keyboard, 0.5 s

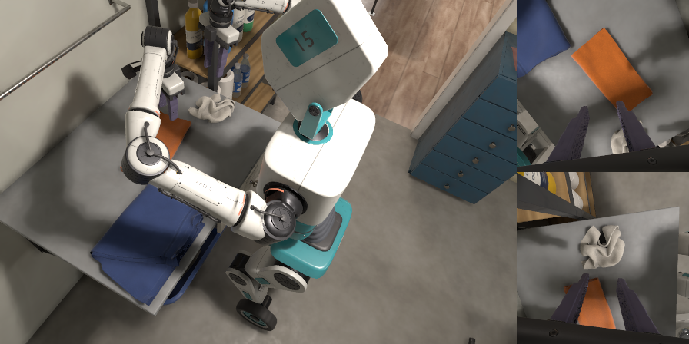R -54 798 930, -9 99 -6, 72 3 -69, 48. L -176 798 729, -2 100 9, -66 -8 75, 48. Base. Camera 1201, 10 83 55, 99 -12 0

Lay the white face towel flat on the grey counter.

R> d1 w1 L> w1 B 0 0 -11.9
